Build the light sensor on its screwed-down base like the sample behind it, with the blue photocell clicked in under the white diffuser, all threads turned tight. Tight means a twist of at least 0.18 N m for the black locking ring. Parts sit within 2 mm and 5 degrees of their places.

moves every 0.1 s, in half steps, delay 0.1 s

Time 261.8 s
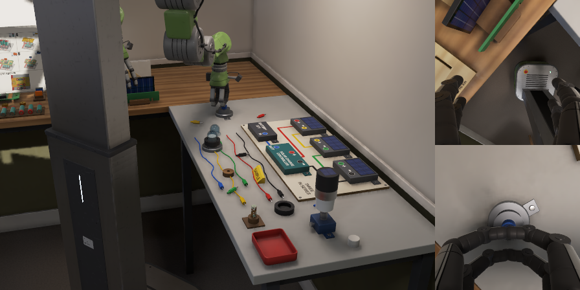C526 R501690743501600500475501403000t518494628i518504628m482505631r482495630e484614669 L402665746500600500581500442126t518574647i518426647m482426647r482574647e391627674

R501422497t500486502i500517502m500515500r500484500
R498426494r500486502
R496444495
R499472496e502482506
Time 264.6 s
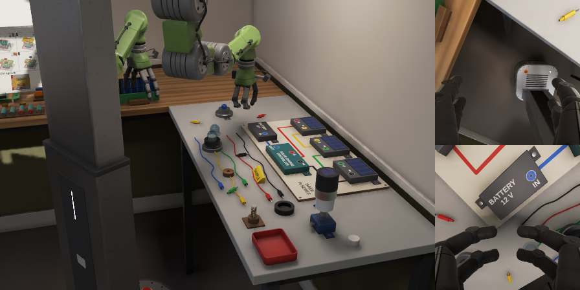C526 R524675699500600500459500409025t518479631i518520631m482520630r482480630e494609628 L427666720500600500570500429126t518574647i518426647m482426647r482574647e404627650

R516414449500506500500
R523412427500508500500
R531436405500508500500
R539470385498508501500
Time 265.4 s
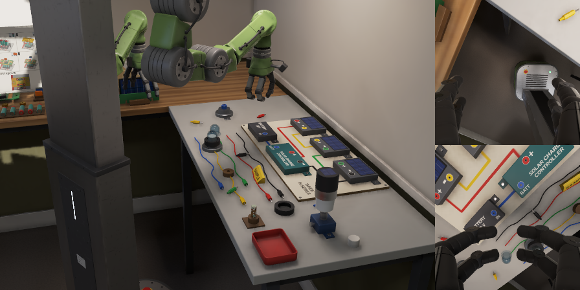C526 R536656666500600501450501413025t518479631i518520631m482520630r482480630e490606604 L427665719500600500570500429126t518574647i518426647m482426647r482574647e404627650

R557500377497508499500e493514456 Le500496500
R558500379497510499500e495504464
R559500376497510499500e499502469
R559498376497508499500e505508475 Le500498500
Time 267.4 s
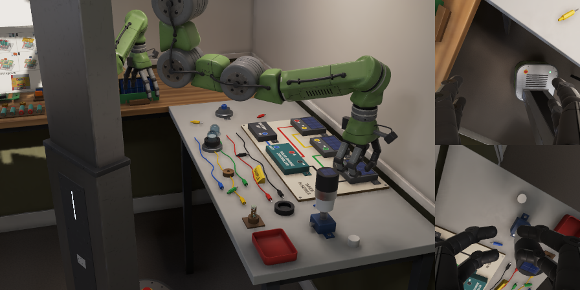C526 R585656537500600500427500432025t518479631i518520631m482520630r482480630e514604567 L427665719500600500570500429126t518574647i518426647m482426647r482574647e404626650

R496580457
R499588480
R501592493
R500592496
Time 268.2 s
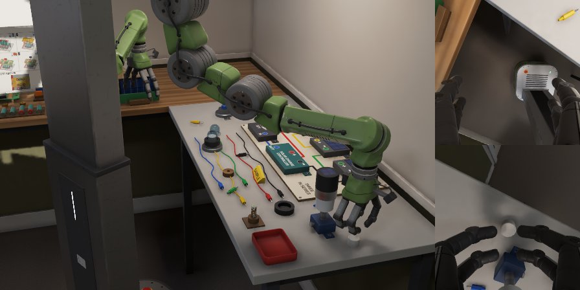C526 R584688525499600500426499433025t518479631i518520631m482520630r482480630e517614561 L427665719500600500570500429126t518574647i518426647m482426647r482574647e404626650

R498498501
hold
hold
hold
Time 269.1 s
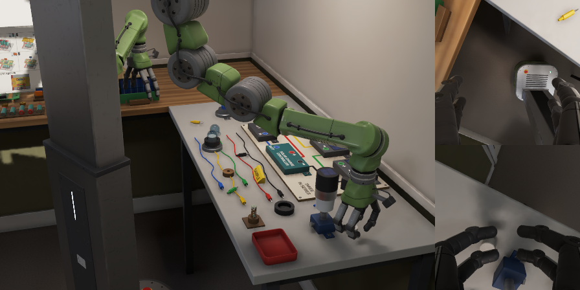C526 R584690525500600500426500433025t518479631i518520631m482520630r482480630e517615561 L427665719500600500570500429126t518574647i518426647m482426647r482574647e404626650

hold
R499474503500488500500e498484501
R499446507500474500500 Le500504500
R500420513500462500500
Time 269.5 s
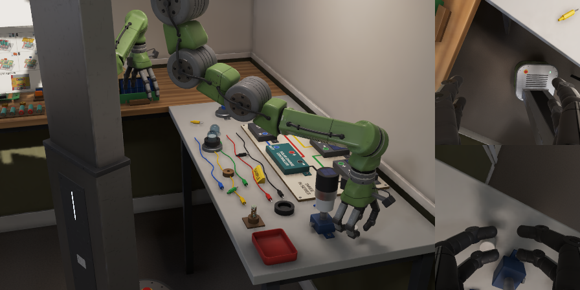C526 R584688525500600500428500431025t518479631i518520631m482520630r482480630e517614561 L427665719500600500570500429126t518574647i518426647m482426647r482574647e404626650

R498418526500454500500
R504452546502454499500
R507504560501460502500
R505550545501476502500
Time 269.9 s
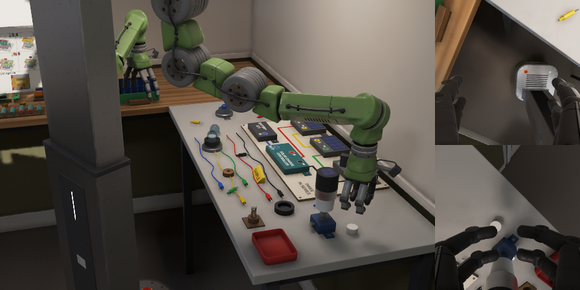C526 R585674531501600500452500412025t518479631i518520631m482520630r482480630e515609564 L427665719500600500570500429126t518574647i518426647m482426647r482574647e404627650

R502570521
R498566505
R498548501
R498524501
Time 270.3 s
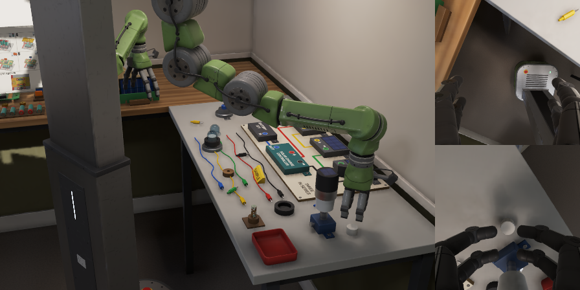C526 R586687537500600500462500408025t518479631i518520631m482520630r482480630e516613566 L427665719500600500570500429126t518574647i518426647m482426647r482574647e404627650

R496508502
hold
hold
R497516499
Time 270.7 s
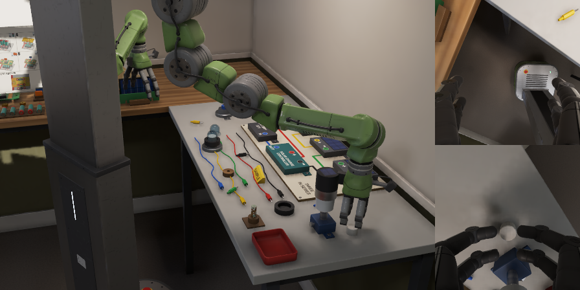C526 R586690537500600500461500408025t518479631i518520631m482520630r482480630e516615566 L427665719500600500570500429126t518574647i518426647m482426647r482574647e404627650

R499536498
R499542498
R499534498
R497520499
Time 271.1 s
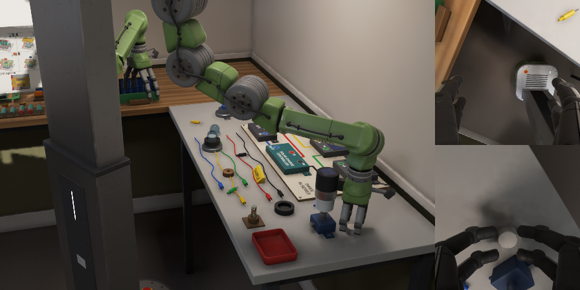C526 R586696537500600500461500408025t518479631i518520631m482520630r482480630e517616566 L427665719500600500570500429126t518574647i518426647m482426647r482574647e404627650

hold
hold
hold
Rt500504500i500497500m500497500r500503500
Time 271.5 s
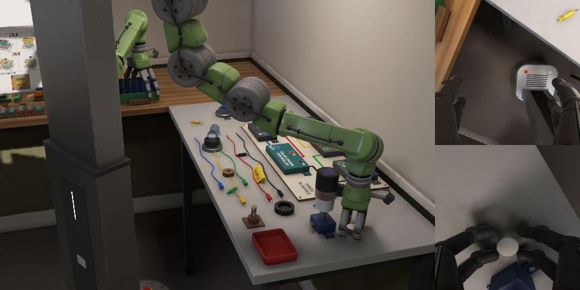C526 R586699537500600500461500408025t518479631i518520631m482520630r482480630e517617566 L427665719500600500570500429126t518574647i518426647m482426647r482574647e404627650

Rt500506500i500495500m500495500r500505500
Ri500495500r500505500
Rt500503500i500495500m500495500r500505500
Rt500503500i500495500m500495500r500505500
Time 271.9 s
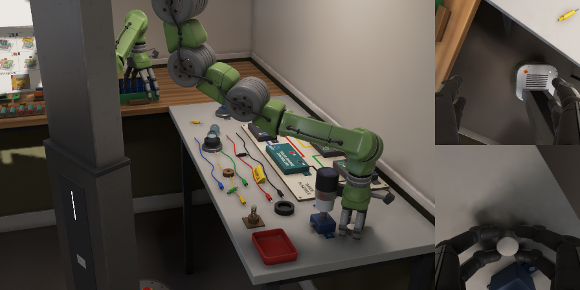C526 R586699537500600500461500408016t518485631i518517631m482516630r482484631e517617566 L427665719500600500570500429126t518574647i518426647m482426647r482574647e404627650

Ri500495500m500495500r500505500
Rt500503500i500495500m500495500r500505500
Rt500504500i500495500m500495500r500505500
Rt500504500i500500499m500495500r500501500
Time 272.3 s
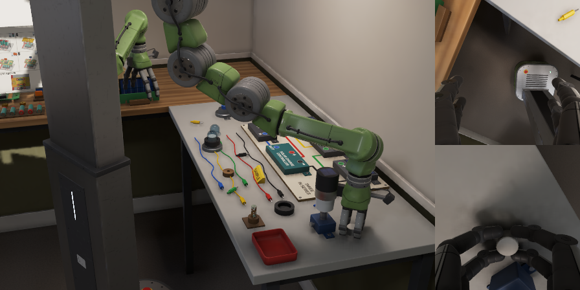C526 R586699537500600500461500408008t519488631i518511631m482511631r482489631e517617566 L427665719500600500570500429126t518574647i518426647m482426647r482574647e404627650

Rt500504500i500501500m500495500r500499500
Rt500505499m500495499
Rt500505499m500496499
Rt500501498i500497498m500497497r500504498
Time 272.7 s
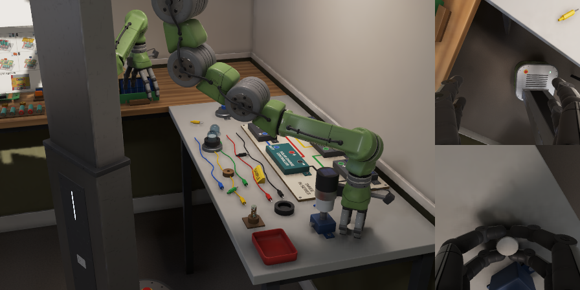C526 R586699537500600500461500408004t519491631i518511631m482508632r482489631e517617566 L427665719500600500570500429126t518574647i518426647m482426647r482574647e404627650

Rt500502497i500494497m500494496r500507497
Rt500504496i500491495m500491494r500509495
hold
R497496499t500505497i500492496r500507496
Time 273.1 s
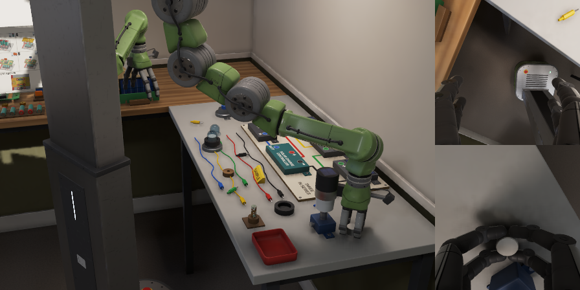C526 R586699537500600500461500408002t519492630i518510630m482506630r482492630e517617566 L427665719500600500570500429126t518574647i518426647m482426647r482574647e404627650

R497482499r500507496
R498466501
R496448502
R496434500
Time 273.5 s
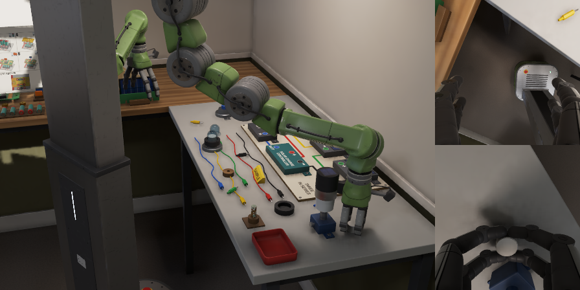C526 R586696537500600500461500408000t519492630i518509630m482506630r482492630e516616566 L427665719500600500570500429126t518574647i518426647m482426647r482574647e404627650

R497422499
R497420499
R498432501
R498450501
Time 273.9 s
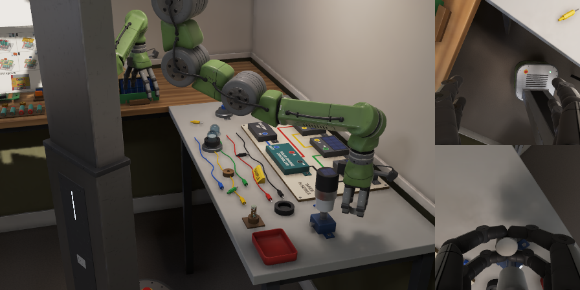C526 R586681537501600500461500408000t519492630i518508630m482506630r482492630e514612567 L427665719500600500570500429126t518574647i518426647m482426647r482574647e404627650

R498472501
R497490499
hold
hold
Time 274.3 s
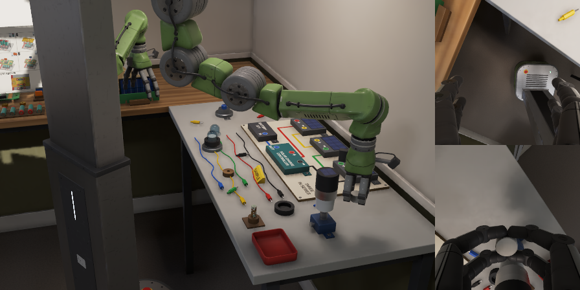C526 R586674537500600500461500408000t519492630i518508630m482506630r482492630e514610567 L427665719500600500570500429126t518574647i518426647m482426647r482574647e404627650

R497468508
R498434517
R505406527
R521398536
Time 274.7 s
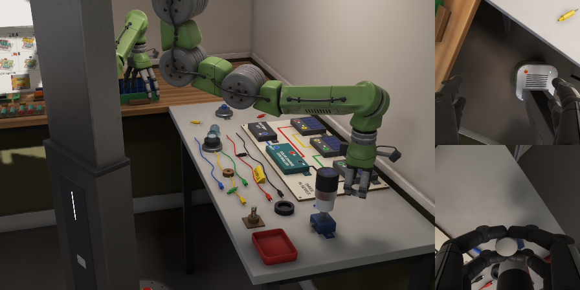C526 R586668538500600500461500408000t519492630i518508630m482506630r482492630e514608567 L427665719500600500570500429126t518574647i518426647m482426647r482574647e404627650

R561420543
R596456549
R607484561
R592494576
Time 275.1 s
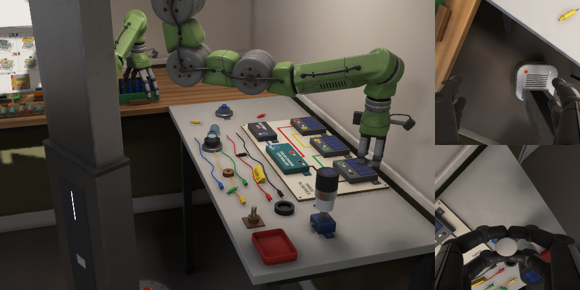C526 R597652547500600500461500408000t519492630i518508630m482506630r482492630e524599569 L427665719500600500570500429126t518574647i518426647m482426647r482574647e404627650

R530498591
R462496595
R402498572
R376500540
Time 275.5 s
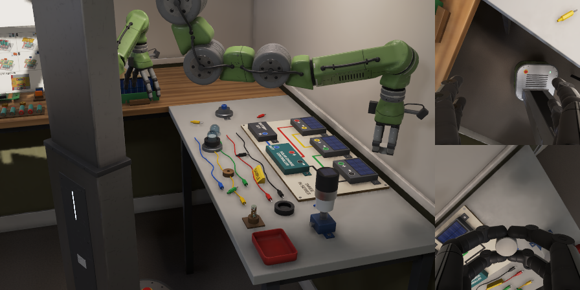C526 R606653564499600500461500408000t519492630i518508630m482506630r482492630e529598576 L428665719499600500570500429126t518574647i518426647m482426647r482574647e404627650

R383522523
R412548517e416534512
R449574515e448532509
R478588514
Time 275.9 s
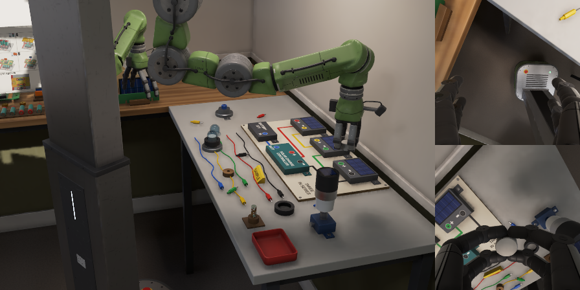C526 R583656571501600500461500408000t519492630i518508630m482506630r482492630e508606580 L426665719500600500570500429126t518574647i518426647m482426647r482574647e404627650

R492582511
R497562508
R497534504
hold
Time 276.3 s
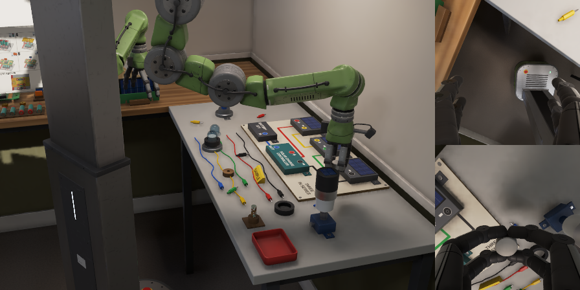C526 R581673574500600500461500408000t519492630i518508630m482506630r482492630e504613581 L427665719500600500570500429126t518574647i518426647m482426647r482574647e404627650

R495498498
hold
hold
hold
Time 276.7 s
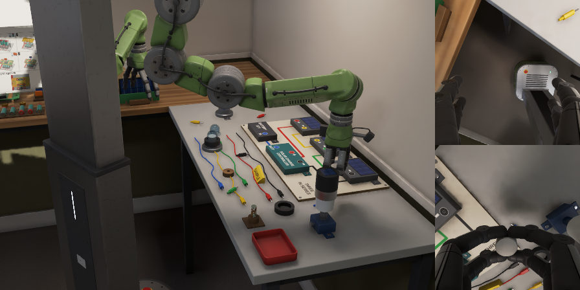C526 R581674574500600500461500408000t519492630i518508630m482505630r482492630e504614581 L427665719500600500570500429126t518574647i518426647m482426647r482574647e404627650

B502503500
B508512500
B517525500
B525537501
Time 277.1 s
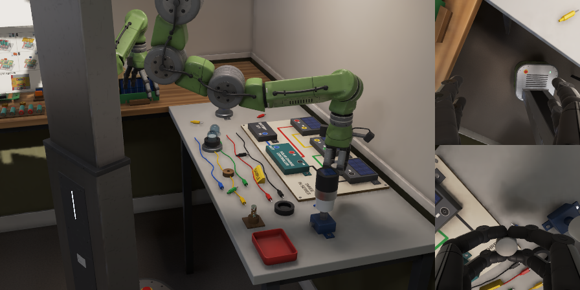C526 R581675575500600500461500408000t519492630i518508630m482505630r482492630e503614583 L427665720500600500570501429126t518574647i518426647m482426647r482574647e404627652

B530545501
B533549502
B532548501
B528542501
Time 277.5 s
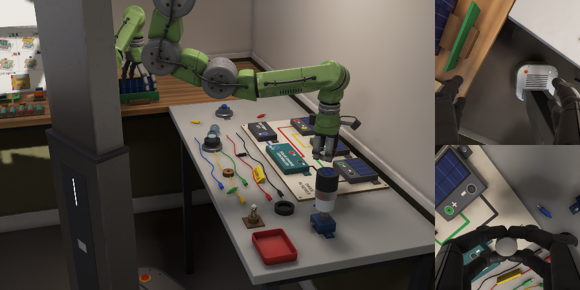C526 R576674598500600500462500408000t519492630i518508630m482505630r482492630e499614604 L422666742500600500570500429126t518574647i518426647m482426647r482574647e400627673

B521531500
B512518501
hold
hold
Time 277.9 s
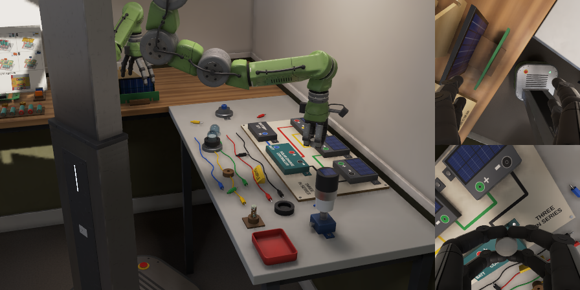C526 R573674616500600499462499408000t519492630i518508630m482505630r482492630e496614621 L418666760500600499570499429126t518574647i518426647m482426647r482574647e396627689

hold
hold
hold
hold
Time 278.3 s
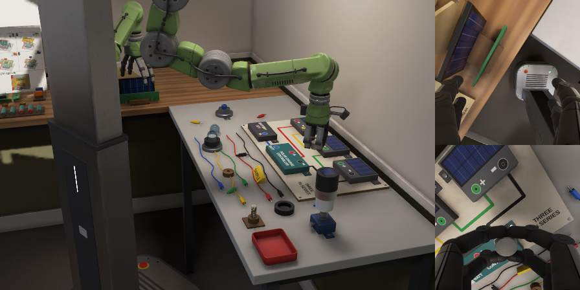C526 R573675613500600501462500408000t519492630i518508630m482505630r482492630e496614620 L419665757500600500571500429126t518574647i518426647m482426647r482574647e396627689

hold
hold
hold
hold
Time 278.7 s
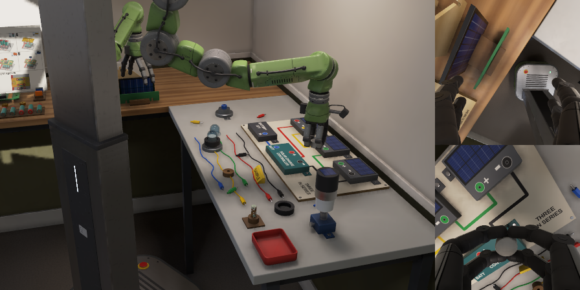C526 R573674615500600500462500408000t519492630i518508630m482505630r482492630e496614621 L418666759500600500571500429126t518574647i518426647m482426647r482574647e396627689

R491500527500502500500
R484498560500504500500
R473498591500504500500
R466498608500506500500
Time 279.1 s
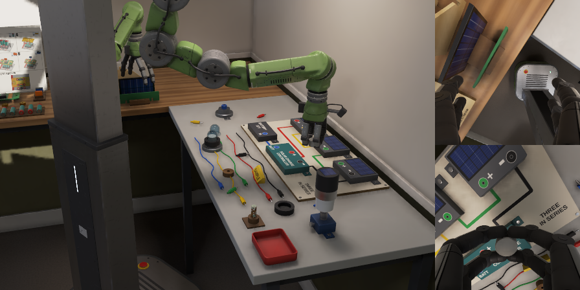C526 R572674620500600500461500408000t519492630i518508630m482505630r482492630e495614622 L419665758500600500571500429126t518574647i518426647m482426647r482574647e396627689

R461498615500508500500
R459496616502508499500
R455498613502506499500
R452500612503506501500
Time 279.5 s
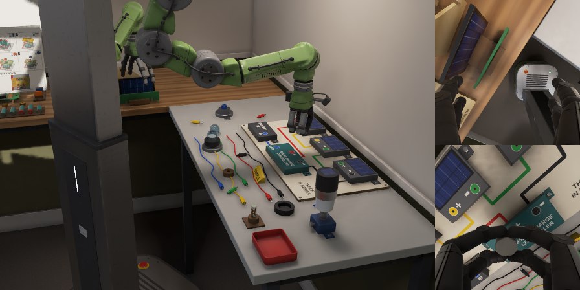C526 R564674644500600499456500410000t519492630i518508630m482505630r482492630e489616628 L419665759500600500571500429126t518574647i518426647m482426647r482574647e396627689

R450500612503508501500
R447498611503508501500
R444498610501506502500
R443498608501506502500
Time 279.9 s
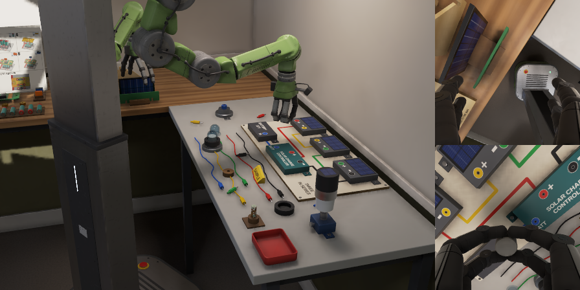C526 R554674667501600500451500413000t519492630i518508630m482505630r482492630e485618632 L419665758500600500571500429126t518574647i518426647m482426647r482574647e396627689

R443498606503508501500
R441498607503508501500
R441498607502506499500
R438498606502506499500
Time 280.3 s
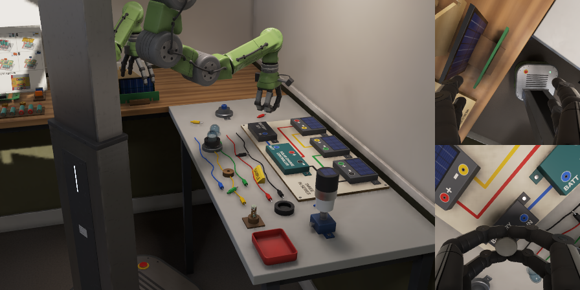C526 R542674690500600499447499415000t519492630i518508630m482505630r482492630e485619639 L418665759500600500570500429126t518574647i518426647m482426647r482574647e396627689

R434500604503508501500
R432498603503508501500
R427498599503506501500
R424498593503506501500
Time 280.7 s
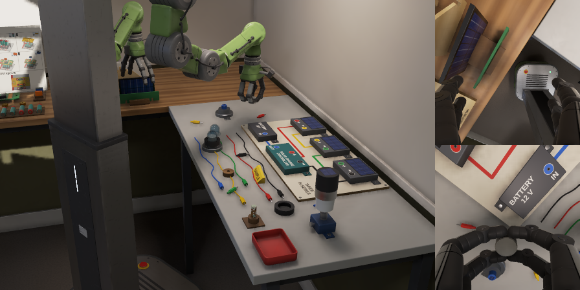C526 R529674713501600499443500418000t519492630i518508630m482505630r482492630e485619649 L418665759500600500571500429126t518574647i518426647m482426647r482574647e396627689

R422502588501508502500
R424506580501506502500
R436524567503504501500
R452542552
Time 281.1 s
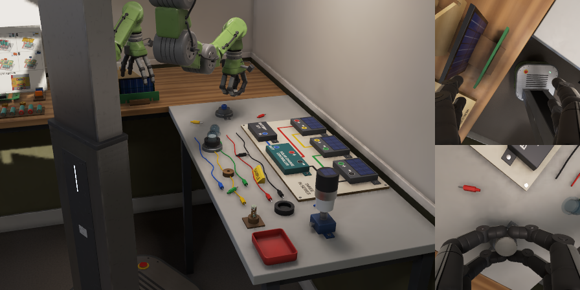C526 R513675732500600499439499421000t519492630i518508630m482505630r482492630e483617661 L418665759500600500571500429126t518574647i518426647m482426647r482574647e396627689

R472552533
R485550519
R497532506
hold
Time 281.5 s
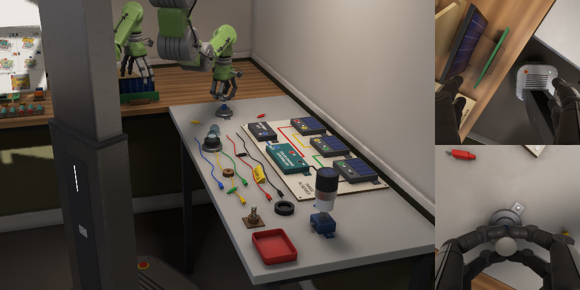C526 R505685740500600500438500421000t519492630i518508630m482505630r482492630e481618667 L418666759500600500570500429126t518574647i518426647m482426647r482574647e396627689

hold
R500498496
R499500498
R501508497
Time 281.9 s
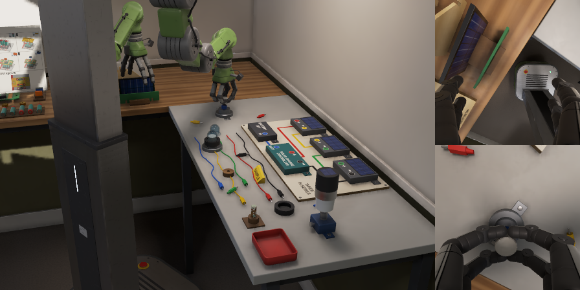C526 R505686740500600500438500421000t519492630i518508630m482505630r482492630e481619667 L418665759500600500571500429126t518574647i518426647m482426647r482574647e396627689

R502514499
R502516499
R501514497
R500516496
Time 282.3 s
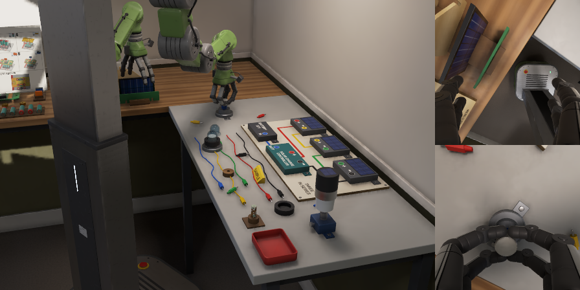C526 R505689741500600500438500421000t519492630i518508630m482505630r482492630e482619667 L418666759500600500571500429126t518574647i518426647m482426647r482574647e396627689

R499518498
R499514498
hold
hold
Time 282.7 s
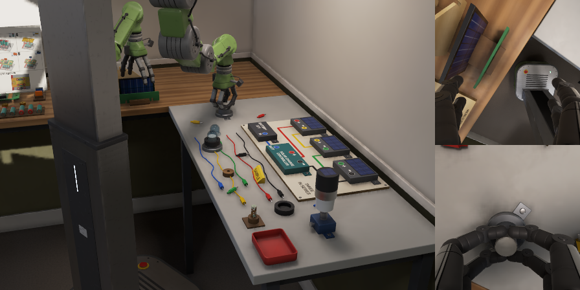C526 R505692741500600500438500421000t519492630i518508630m482505630r482492630e482620668 L418665759500600500571500429126t518574647i518426647m482426647r482574647e396627689

R500500496
hold
Rt499503498i500495497m500495497r500505497
Rt500495499i500504499m500505499r500497499
Rt500487501i500513501m500515501r500487501
Rt500484502i500516501m500519501r500484501
